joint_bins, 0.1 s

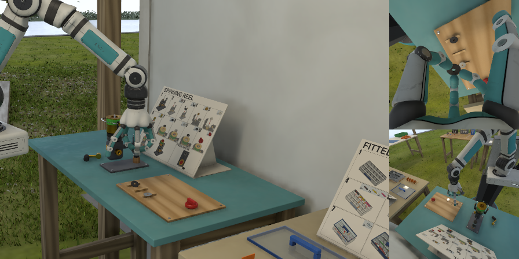R joints 47 21 108 0 51 44, 405 -369 133, 0 -1 -100, -1 -100 1, 21, tips 0 -19 132, 94 -31 142, 11 15 133, -11 16 132, -93 -30 143. Torso joints 675. Camera -685 -1595 655, 72 64 -26, 67 -74 4

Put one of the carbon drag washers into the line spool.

121 121 130 128 133 135 11 128 128 128 128 128 128 128 128 128 128 128 128 128 128 128 128
